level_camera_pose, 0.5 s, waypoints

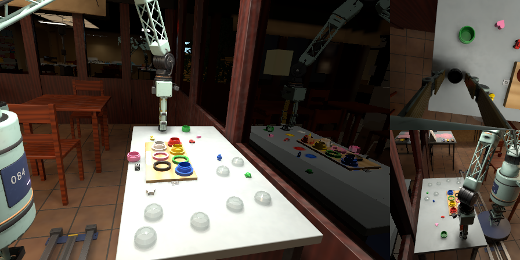R -160 355 1168, 0 100 0, 22 0 -97, 68. Base. Camera 385, 2 31 95, 100 -7 0
R460589542500600500522500403068 B500500500

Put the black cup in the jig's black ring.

R460590542500600501522501403046
